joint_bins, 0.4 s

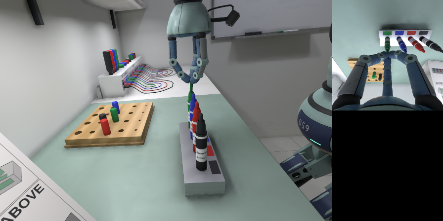R joints -14 12 101 -3 58 -45, 436 106 175, 0 0 -100, 50 86 0, 0, tips 0 -7 146, 9 5 146, -6 3 146. Torso joints 202. Base. Camera 475 514 277, 6 -91 -41, -100 -3 -9

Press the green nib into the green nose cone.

128 133 133 128 118 128 0 128 128 128 128 128 128 128 128 128 128 128 128 128
